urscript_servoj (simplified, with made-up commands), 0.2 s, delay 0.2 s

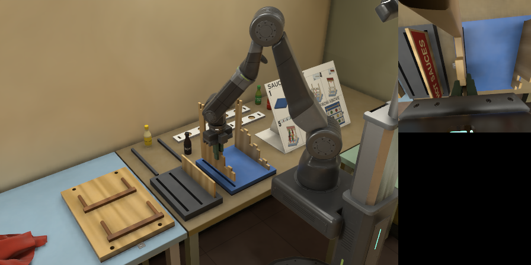R joints -42 36 107 3 39 40, 378 214 934, -5 0 -100, 0 -100 0, 8. Torso joints 521. Base. Camera -660 986 1844, 71 -47 -53, -56 -83 -3
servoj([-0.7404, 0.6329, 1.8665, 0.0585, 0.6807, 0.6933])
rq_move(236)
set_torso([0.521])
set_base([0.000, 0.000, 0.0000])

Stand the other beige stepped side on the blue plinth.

servoj([-0.7337, 0.6541, 1.8692, 0.0641, 0.6604, 0.6809])
rq_move(254)
